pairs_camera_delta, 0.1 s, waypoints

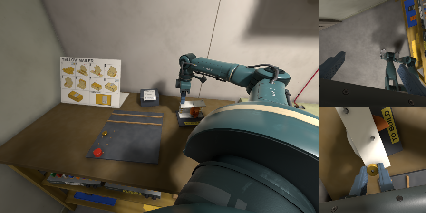R 125 -37 688, 0 80 60, -12 60 -79, 23. L -559 203 -35, 0 80 60, 67 -45 59, 110. Base. Head -48 37. Camera 500, 0 -80 -60

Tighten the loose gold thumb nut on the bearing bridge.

R: position x=+1 y=+0 z=+0 rotation rx=+0.0 ry=+0.6 rz=+0.5 grip=-10 | base forward=+0 left=+0 turn_left=+0.1 | head pan=+0.4 tilt=+0.0
